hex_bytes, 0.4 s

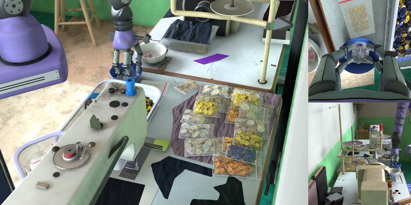R -115 728 1137, 4 99 -12, -43 -9 -90, 31, tips 18 -23 147, 18 24 147, -18 24 146, -18 -24 146. Camera 1532, -3 60 80, 100 5 0

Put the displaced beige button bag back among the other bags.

7F58177F88008007FCC13800800800800800800800800800800800800
